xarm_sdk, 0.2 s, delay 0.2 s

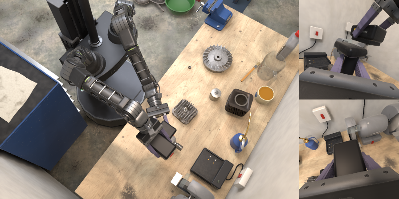R 710 -365 264, 64 -4 -77, -7 -100 0, 76. L 674 -284 181, 79 -62 -1, -62 -79 0, 34. Camera 810 -630 1525, -21 31 -93, 82 58 1
right.set_servo_cartesian([710.5, -365.0, 264.4, 179.9, -40.0, -3.8])
right.set_gripper_position(587)
left.set_servo_cartesian([674.3, -283.6, 181.1, 173.7, -89.6, -32.0])
left.set_gripper_position(263)

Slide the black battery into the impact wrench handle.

right.set_servo_cartesian([695.0, -301.7, 284.8, 179.8, -40.3, -2.5])
right.set_gripper_position(510)
left.set_servo_cartesian([674.5, -283.3, 183.9, 224.5, -89.8, -82.8])
left.set_gripper_position(0)
